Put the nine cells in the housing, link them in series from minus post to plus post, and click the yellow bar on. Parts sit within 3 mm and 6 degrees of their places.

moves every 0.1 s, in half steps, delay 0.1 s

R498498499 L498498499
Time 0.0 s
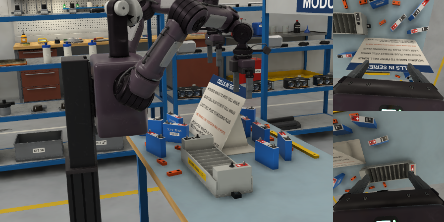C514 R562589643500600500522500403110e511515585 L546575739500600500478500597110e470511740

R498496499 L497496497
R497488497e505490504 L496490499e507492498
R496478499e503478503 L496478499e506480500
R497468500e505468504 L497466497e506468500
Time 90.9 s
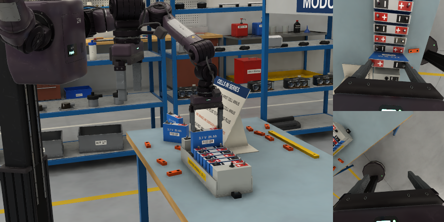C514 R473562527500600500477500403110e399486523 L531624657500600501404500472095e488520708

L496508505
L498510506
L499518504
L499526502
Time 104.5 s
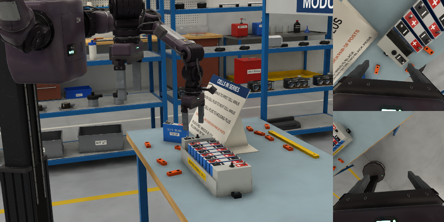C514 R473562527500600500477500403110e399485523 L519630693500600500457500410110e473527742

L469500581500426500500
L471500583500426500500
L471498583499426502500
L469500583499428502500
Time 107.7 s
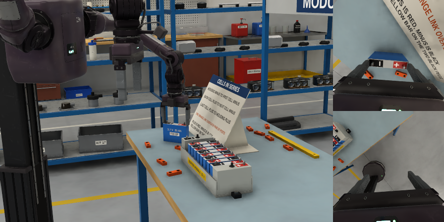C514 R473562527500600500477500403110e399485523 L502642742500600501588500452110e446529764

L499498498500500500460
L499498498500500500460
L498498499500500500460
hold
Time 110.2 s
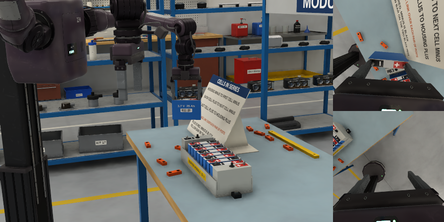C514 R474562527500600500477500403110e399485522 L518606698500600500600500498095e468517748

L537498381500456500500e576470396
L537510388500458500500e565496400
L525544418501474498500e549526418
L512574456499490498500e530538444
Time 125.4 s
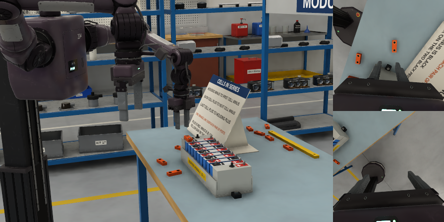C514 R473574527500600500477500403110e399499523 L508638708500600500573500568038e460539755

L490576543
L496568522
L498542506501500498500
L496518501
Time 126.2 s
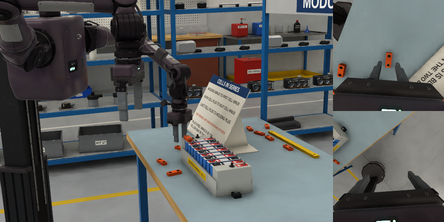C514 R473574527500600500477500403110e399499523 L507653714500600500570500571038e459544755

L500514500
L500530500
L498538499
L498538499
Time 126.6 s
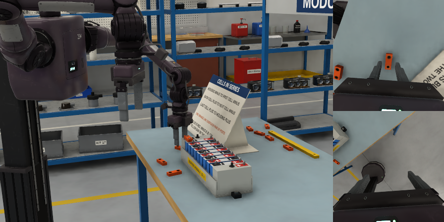C514 R474575527500600500477500403110e400499523 L507659714500600500570500571038e461546754

L498528501
L498512501
hold
hold
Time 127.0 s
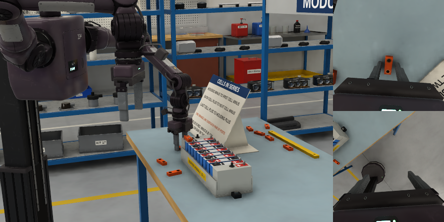C514 R473575527500600500477500403110e399499523 L507662714500600500570500571038e462547753

L498498499500500500462
hold
hold
hold
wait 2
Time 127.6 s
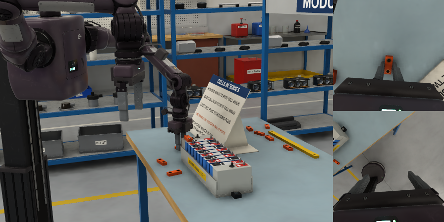C514 R474575527500600500477500403110e400499523 L507663714500600500570500571019e462547753

hold
hold
L501466496
L508434488500502500500
L524416467500512500500e518472488
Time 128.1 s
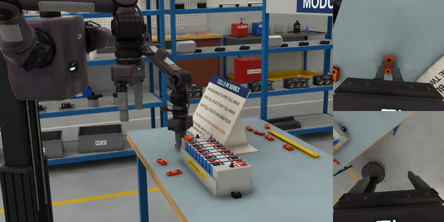C514 R474574527500600500477500403110e400499523 L509653712500600500572500570019e461545754

L538414444500524500500e535470472
L549414428500530500500e552474454
L552420425500530500500
L554424424500530500500
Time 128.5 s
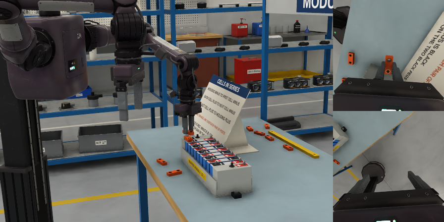C514 R474575527500600500477500403110e400499523 L518637699500600500584500555019e470539746

L555432420500530500500e558464427
L559452415500528500500e561462405
L561476415501526498500
L551500429501522498500
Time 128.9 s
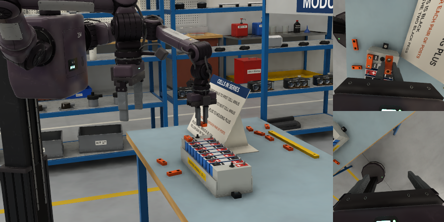C514 R473575527500600500477500403110e399499522 L533627678500600500594500533019e482532728

L538518446500516500500
L520534472500508500500
L507538489
L500526500
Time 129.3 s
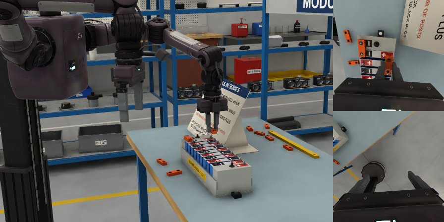C514 R474575527500600500477500403110e399499522 L538634672499600501596501528019e486536717

hold
hold
L498500501
hold
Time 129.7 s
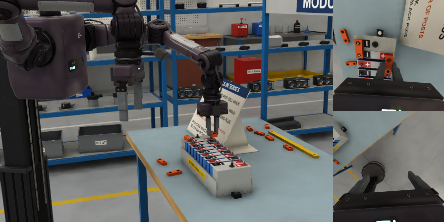C514 R473575527500600500477500403110e399499522 L538635672500600500596500528019e486537717

hold
hold
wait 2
L496496505
hold
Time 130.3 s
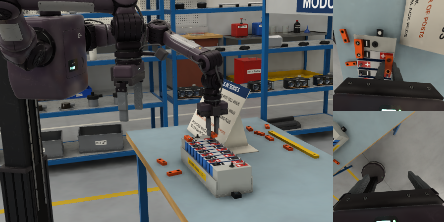C514 R473575527500600500477500403110e399499522 L538635672500600500596500528019e486537718

hold
hold
L498508499500502500500
L498518499
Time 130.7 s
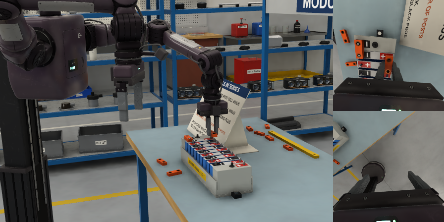C514 R473575527500600500477500403110e399499522 L538635672500600500596500528019e486537717

L498522501
L498518501
L498510501
hold
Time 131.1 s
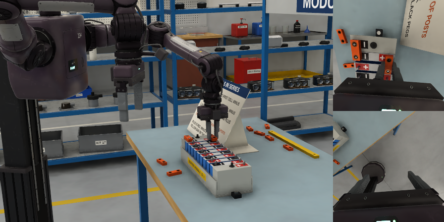C514 R474575527500600500477500403110e399499522 L538639672500600500596500528019e486539716

L498500501
hold
L498500501500500500512
hold
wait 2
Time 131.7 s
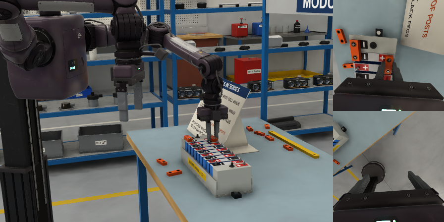C514 R473575527500600500477500403110e399499522 L538639672500600500596500528023e486539716

hold
hold
L497494503
L498474501
L493456502499500498500
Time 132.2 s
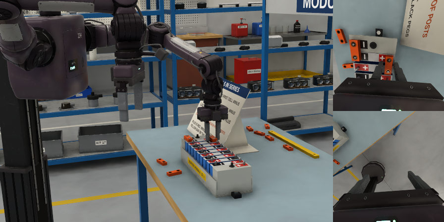C514 R474575527500600500477500403110e399499522 L538639672499600501596500528031e486538717

L466466501499496498500
L437486503500492500507e487492538
L409498506499488502500e481496547
L391500505499486502500e477500554
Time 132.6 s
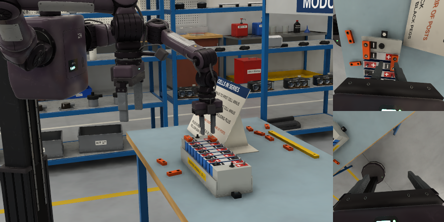C514 R473575527500600500477500403110e399499523 L529633672501600500595499531031e483536727

L383500503500486500500e476504551
Re509496505 L382504505500484500500e476508543
L387514504499484502500e480514534
L393530504499486502500e485518523
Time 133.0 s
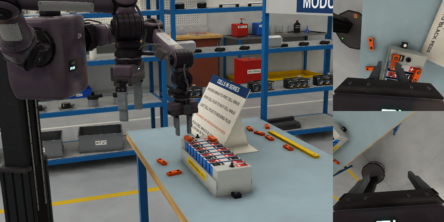C514 R473575527500600500477500403110e399499523 L503634673501600500591499543038e477537737

L416556502499492502500
L446574502499496502500
L470570502
L487554503500500500500
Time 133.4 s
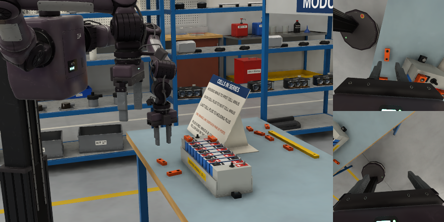C514 R473575527500600500477500403110e400499523 L487648673500600500588500548038e476544738

L496530501
hold
L498500501
hold
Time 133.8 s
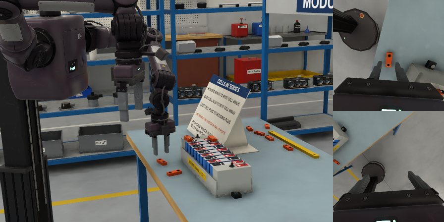C514 R474575527500600500477500403110e399499523 L487653673500600500588500548038e476546737

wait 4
L500498500
hold
hold
L499500502
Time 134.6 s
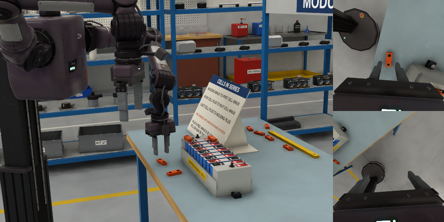C514 R473575527500600500477500403110e399499523 L487653673500600500588500548038e476546737

hold
L498502501
L498516501
L499530502
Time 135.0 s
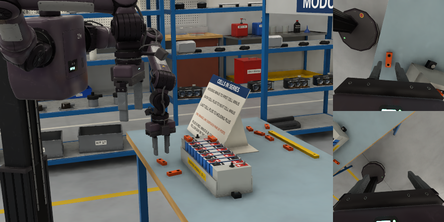C514 R473575527500600500477500403110e399499523 L487654673500600500588500548038e477547736

L499540502500502500500
L499542502
L499528502
L499510502
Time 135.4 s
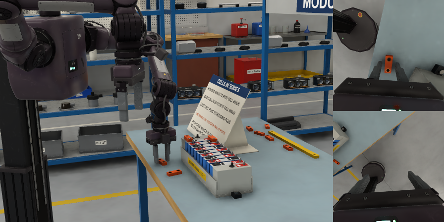C514 R474575527500600500477500403110e399499523 L488662673500600500588500547038e477551734

L498502501
hold
hold
L498500499500500500462
hold
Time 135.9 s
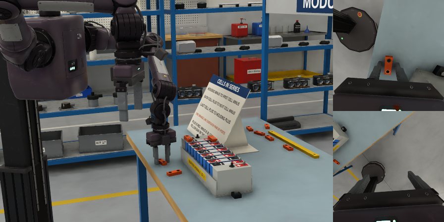C514 R473575527500600500477500403110e399499523 L487663673500600500588500547038e477552734

hold
L499498502
hold
hold
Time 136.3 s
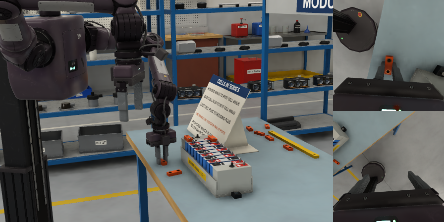C514 R473575527500600500477500403110e399499523 L488663673500600500588500547019e477552734

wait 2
L502464501e503476503
L507430496
L526408488500506500500
L545400479500514500500
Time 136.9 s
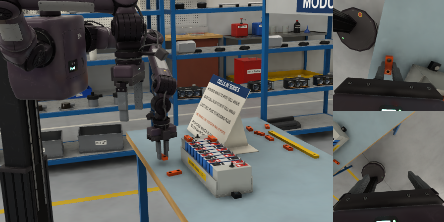C514 R473575527500600500477500403110e399499523 L491650672500600500589500545019e477545736

L565406468500518500500
Re508500502 L579422462500518500500e527460454
L589452456500516500500e532472438
L589478456500514500500e531488432
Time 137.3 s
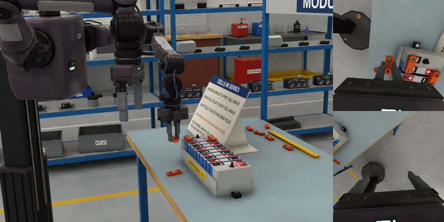C514 R473575527500600500477500403110e400499523 L505634665500600499594500534019e482537727

L569500467500510500500e525498440
L545508479501506498500
L521508493
L504504501499502498500
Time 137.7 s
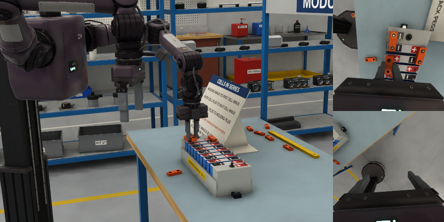C514 R474575527500600500477500403110e399499523 L519635658500600500596500528019e486537718

hold
L497500503500500500500
L498500501
hold
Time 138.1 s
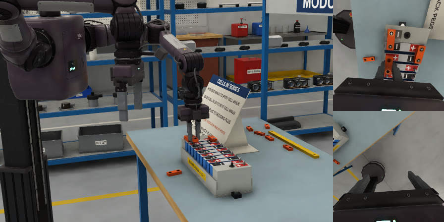C514 R473575527500600500477500403110e399499523 L519635658500600500596500528019e486537718

hold
L498504501
L500510500
L499514502
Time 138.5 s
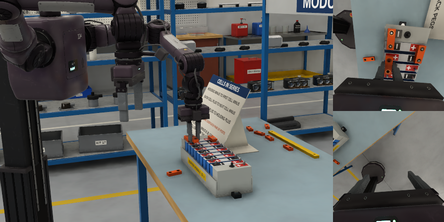C514 R473575527500600500477500403110e399499523 L519636658500600500596500528019e486538717

L499516502
L498516501
L498512501
L497506503
